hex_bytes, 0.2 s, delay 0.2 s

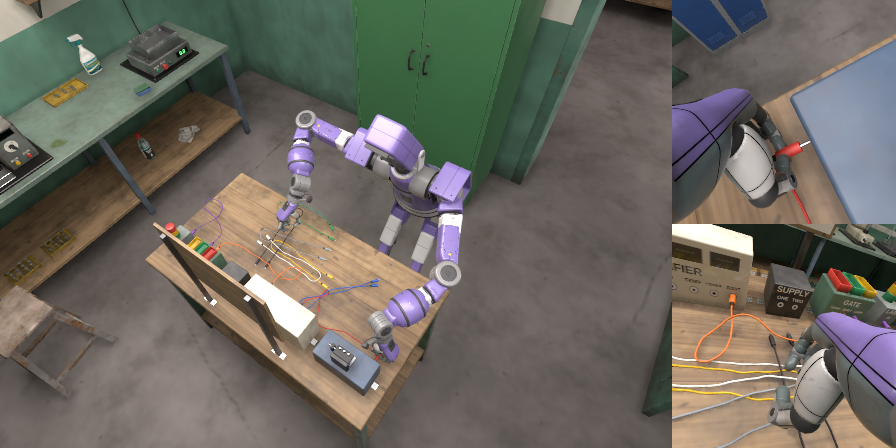R -314 1483 1049, 11 97 -21, -88 0 -47, 11, tips 17 28 106, 18 66 108, 7 44 74, -10 40 66. L 37 1574 511, -41 90 15, -75 -43 51, 0, tips 18 -36 105, 19 -56 107, 7 -45 63, -10 -43 56. Base. Camera 2427, -6 81 58, 100 8 0

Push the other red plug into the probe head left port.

800800800800800800E22800800800800800800800800800800800800800800800800800800FFF800800800800800800800800800800800800800800800
